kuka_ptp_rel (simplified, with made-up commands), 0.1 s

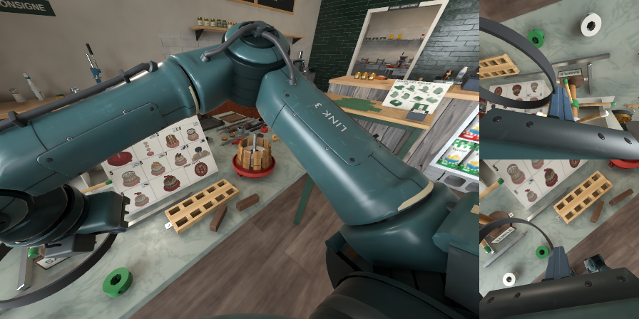R joints 120 -3 -100 102 95 -88 118, 379 67 248, 42 -16 -89, -28 -96 4, 0. L joints 132 69 -120 128 -92 69 44, 428 256 247, 44 -10 -89, 26 97 2, 0. Torso joints 402. Base. Camera 104 -42 528, 71 -42 -56, -51 -86 0

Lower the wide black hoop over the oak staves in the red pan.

R: PTP_REL {A1 0.06, A2 -0.16, A3 0.02, A4 0.01, A5 -0.11, A6 0.03, A7 0.14}
L: PTP_REL {A1 0.03, A2 0.20, A3 -0.02, A4 0.05, A5 -0.01, A6 0.01, A7 -0.12}
SET_base({forward 3.0, left -11.6, turn_left 0.11})
